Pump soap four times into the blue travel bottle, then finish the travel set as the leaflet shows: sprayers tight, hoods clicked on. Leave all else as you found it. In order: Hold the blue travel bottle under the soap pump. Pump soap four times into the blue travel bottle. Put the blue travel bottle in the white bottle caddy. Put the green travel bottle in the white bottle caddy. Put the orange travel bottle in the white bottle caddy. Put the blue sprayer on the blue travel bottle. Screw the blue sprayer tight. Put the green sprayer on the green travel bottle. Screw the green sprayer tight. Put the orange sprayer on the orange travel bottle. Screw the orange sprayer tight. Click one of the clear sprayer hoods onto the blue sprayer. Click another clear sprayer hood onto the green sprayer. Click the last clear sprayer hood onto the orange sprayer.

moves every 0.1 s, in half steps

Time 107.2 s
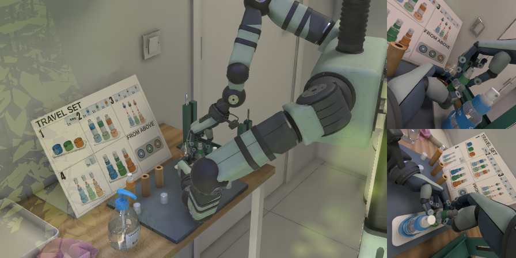C528 R504710614499600500400499505015t511526604i521553605m505553605r491536547e548603646 L502717611555505583583500445024t511479604i518442605m503442605r491464547e509669514

R502498498502534498500
R504498499502534500500 Lt504463481m502519491
R504498501500534500500t508523491i496486495m500487494e487512468
R504498501500534500500 Lt504464482m501518492
R504498503500534498500 Lm498516494
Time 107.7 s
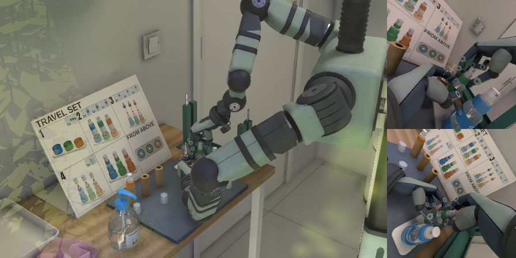C528 R504710613499600500406499534015t509526604i520553605m505553605r491536547e545605636 L502717611555505583583500445024t511479604i519443605m508442605r491464547e509669514

R502498500500526498500t510523491
R504498501500518500500 Lt504465484i498519493m497516494
R504498501500514500500t512524490 Lt504466484m498516493
R504498503500512500500 Lt504467485m498517493
R504498501500512500500
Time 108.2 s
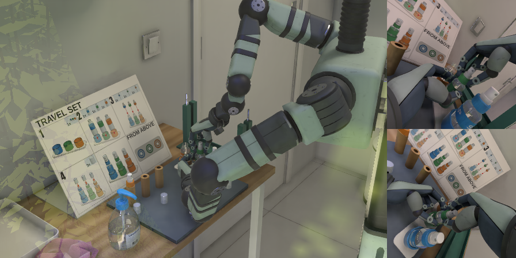C528 R504710613499600500413499549015t508526604i520553605m505553605r491536547e543607632 L502717611555505583583500445024t511478604i520442606m507441606r491464547e509669514

R504498501500512500500
R504498501500510498500t513524490
R504498501500506498500 Lt504466484m498518492
R504498503500504500500
R504498503500506500500
